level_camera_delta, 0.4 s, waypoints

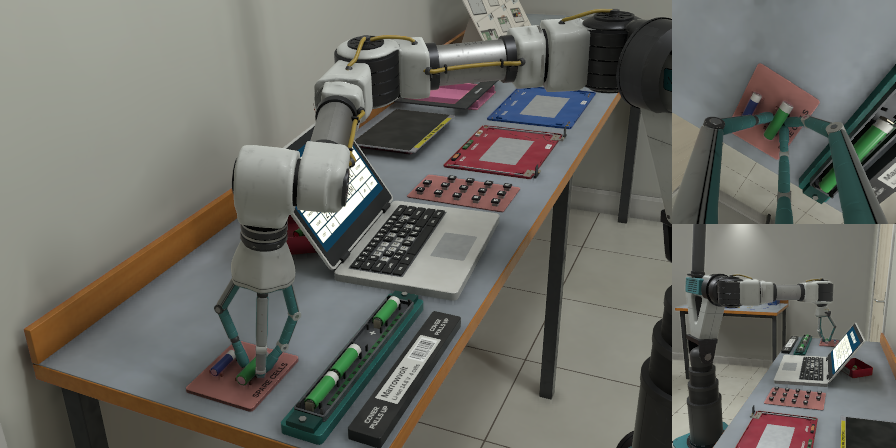R -139 676 944, -11 99 5, 89 12 -44, 14, tips 0 -25 200, 6 4 200, -6 4 199. Base. Camera 697, -2 44 90, 100 5 0

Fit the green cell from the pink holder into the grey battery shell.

R500500500500500500505t500527491i469483483m530482483 B500500500
